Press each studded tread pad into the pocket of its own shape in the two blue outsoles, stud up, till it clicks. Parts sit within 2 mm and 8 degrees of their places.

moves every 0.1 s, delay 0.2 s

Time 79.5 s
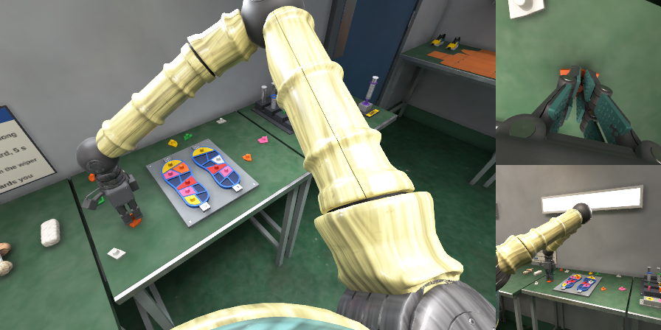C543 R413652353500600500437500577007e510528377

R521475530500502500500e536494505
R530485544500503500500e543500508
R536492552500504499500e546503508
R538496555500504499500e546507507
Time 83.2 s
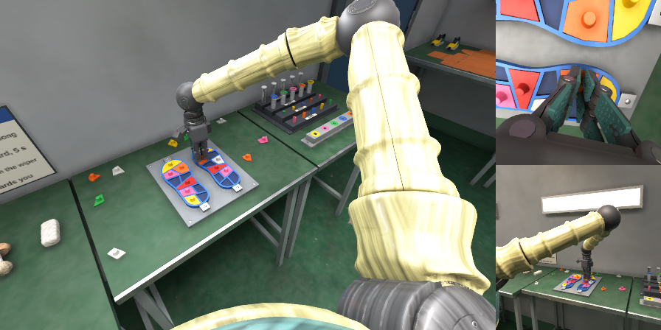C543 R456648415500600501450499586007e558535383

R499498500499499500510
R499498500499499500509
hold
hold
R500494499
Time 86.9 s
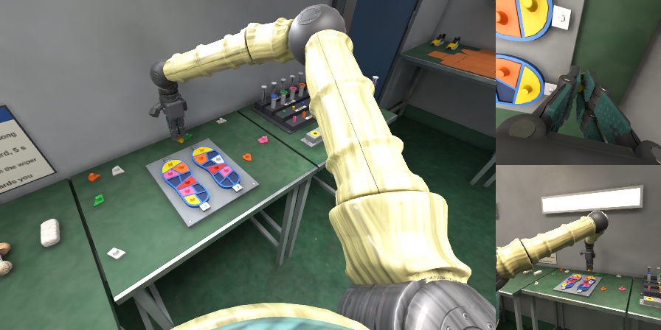C543 R435639434499600501444499583007e534540385

R550499459499510499500e553485490
R550500459499510499500e552488488
R549501459499510499500e551491487
R549502459499510499500e551494486
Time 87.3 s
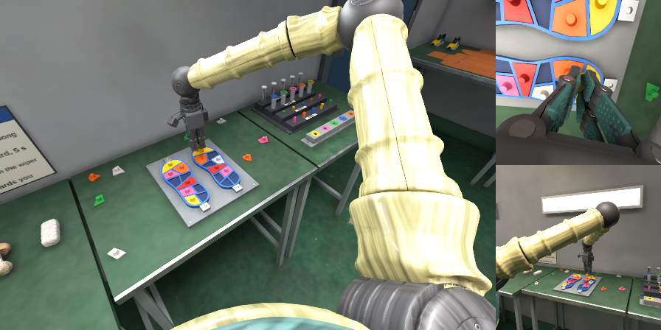C543 R456638417499600501456499590007e557532382

R549504459499509499500e550498485
R548505461499509499500e549501484
R540506468499508499500e540503486
R528505476499506499500e529504490
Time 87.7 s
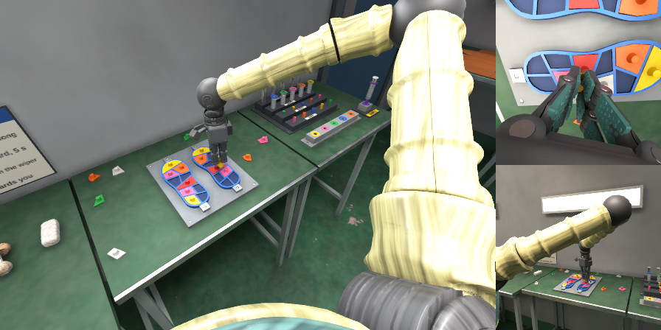C543 R477639400499600501469499595007e580529376

R514504487e514503495
hold
hold
hold
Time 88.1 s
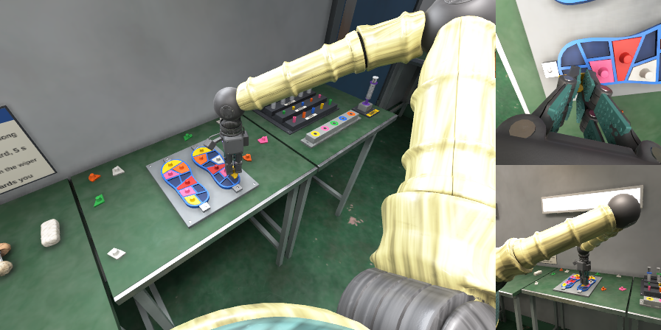C543 R487641391500600500475500597007e593530371

R500509500
R499517500
R498516500500499500500
R499509500
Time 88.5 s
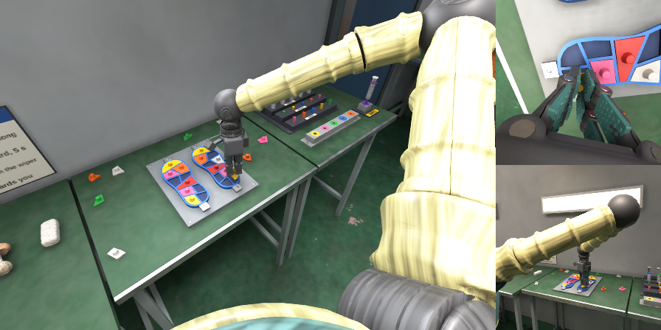C543 R487643391500600500476500597007e592531372

R500506499500501500500
R500507499500504500500
R500511500500502500500
R500516500500499500500e498508504
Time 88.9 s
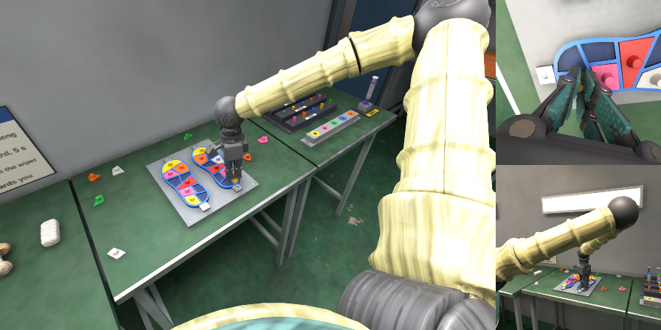C543 R486647392500600500476500597007e590532373

R500517500
R500515500
R500508500
R500500500
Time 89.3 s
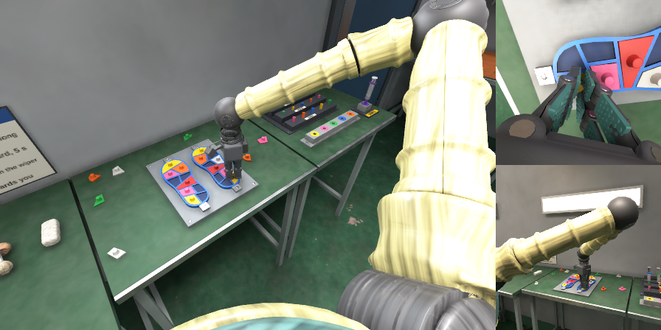C543 R486648392500600500477500597007e590533374

R500498500500499500500
hold
hold
R499498499500499500510
R499498499500499500509
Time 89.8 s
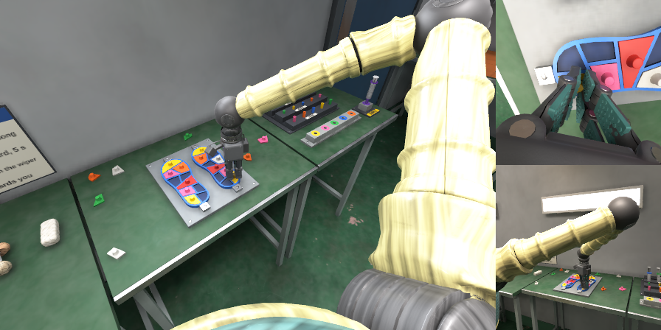C543 R487647391500600500477500597007e590532373

hold
R500500500
R500494500
R500483499
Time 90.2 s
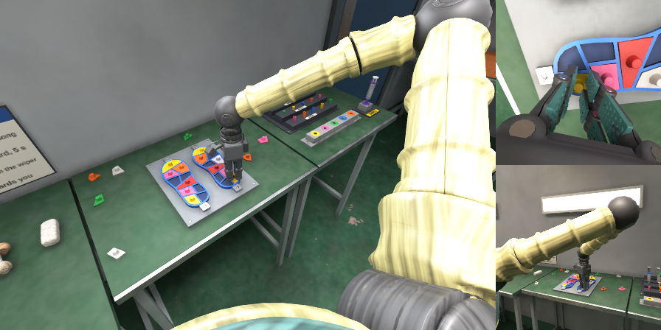C543 R487647391500600500476500597016e590532373

R503479506500494500503e510498495
R510485520500485500500e515506496
R517493535500475500506e517512497
R522496545500468500500e516515498
